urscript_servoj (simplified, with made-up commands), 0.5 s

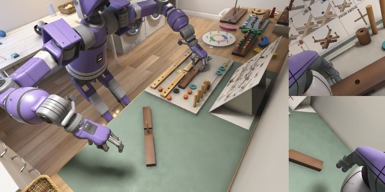R joints 83 82 -46 99 93 -62 -11, 511 -396 173, 0 0 -100, 91 41 0, 96, tips 15 -12 123, 24 105 124, 6 106 125, -10 40 66. L joints 109 80 -98 107 62 -39 42, 516 356 47, 0 -9 -100, -100 1 0, 34, tips 15 -23 124, 24 -71 125, 6 -72 125, -10 -41 59. Torso joints 387. Base. Camera 876 -542 736, -49 52 -70, 79 61 -10
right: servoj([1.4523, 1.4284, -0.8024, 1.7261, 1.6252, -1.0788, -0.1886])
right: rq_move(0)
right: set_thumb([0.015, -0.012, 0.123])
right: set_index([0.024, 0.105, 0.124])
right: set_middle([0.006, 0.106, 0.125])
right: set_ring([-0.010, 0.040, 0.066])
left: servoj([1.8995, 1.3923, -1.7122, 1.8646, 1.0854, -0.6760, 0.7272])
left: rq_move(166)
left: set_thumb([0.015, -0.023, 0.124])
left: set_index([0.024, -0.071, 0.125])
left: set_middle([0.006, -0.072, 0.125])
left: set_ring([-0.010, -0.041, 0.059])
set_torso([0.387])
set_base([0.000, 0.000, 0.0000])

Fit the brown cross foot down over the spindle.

right: servoj([1.4520, 1.4283, -0.8025, 1.7251, 1.6257, -1.0785, -0.1897])
right: set_middle([0.005, 0.106, 0.125])
left: servoj([2.0166, 1.4074, -1.5842, 1.9204, 1.3167, -0.8723, 0.5160])
left: rq_move(205)
left: set_thumb([0.019, -0.062, 0.108])
left: set_index([0.021, -0.050, 0.118])
left: set_middle([0.005, -0.052, 0.117])
left: set_ring([-0.010, -0.042, 0.056])
